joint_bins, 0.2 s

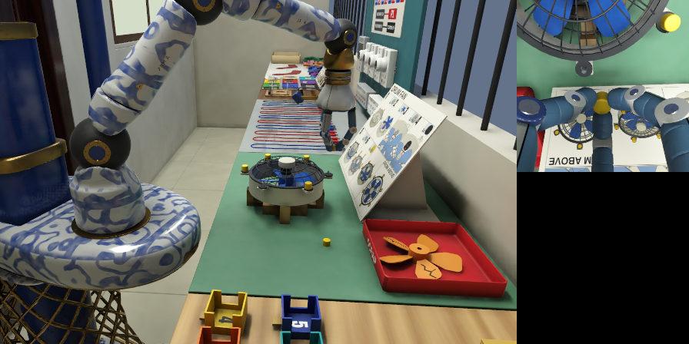R joints -34 31 10 78 -5 70 -31, 457 343 963, 1 1 -100, 25 97 1, 11, tips 0 -14 146, 11 6 146, -11 6 146. Torso joints 455. Base. Camera 613 -569 1256, -33 87 -38, 93 36 1

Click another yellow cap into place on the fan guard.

134 125 127 142 128 117 123 0 128 128 128 128 128 128 128 128 128 128 128 128 128
